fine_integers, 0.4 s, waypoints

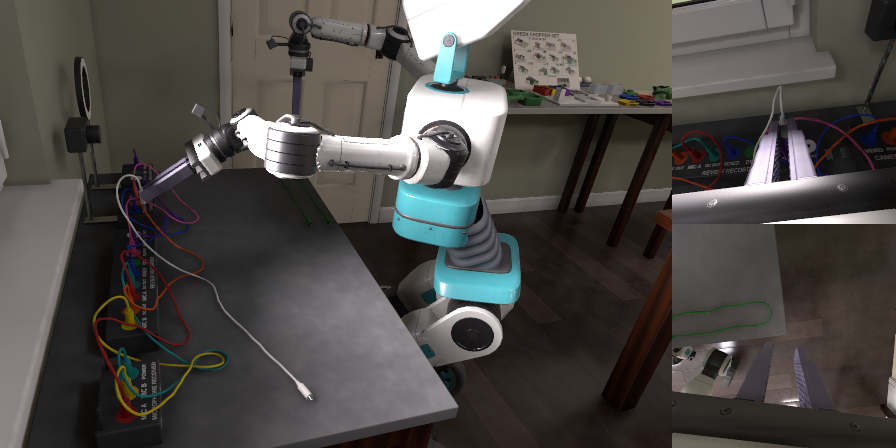R 539 -317 922, 0 -1 -100, 32 -95 1, 30. L 633 347 884, 67 51 -55, 60 -80 -1, 10. Base. Camera 22 1183 1370, 20 -86 -47, -96 -27 9
53896,-31727,92189,30885,5069,-36,2959,63325,34737,88391,-23950,-7868,-12866,1027,0,0,0

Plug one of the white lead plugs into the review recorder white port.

53879,-31711,92181,30901,5069,-48,2959,66111,32908,81753,-22288,-8950,-13324,0,2,3,1
